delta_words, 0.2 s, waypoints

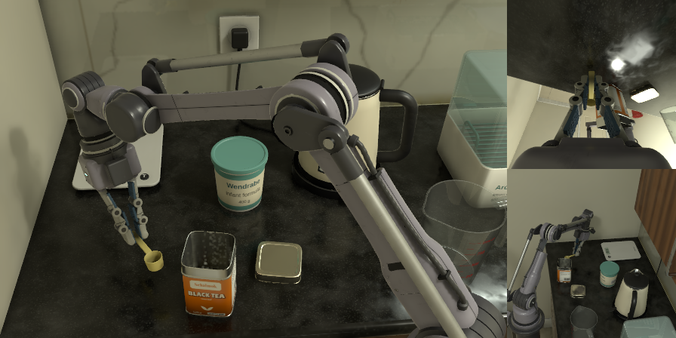R -187 636 619, 22 95 -24, 82 -4 58, 9. Camera 714, 1 63 77, 100 -1 0

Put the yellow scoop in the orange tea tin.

R right 14 up 50 near 8 tipaway 8 cw 4 close 3
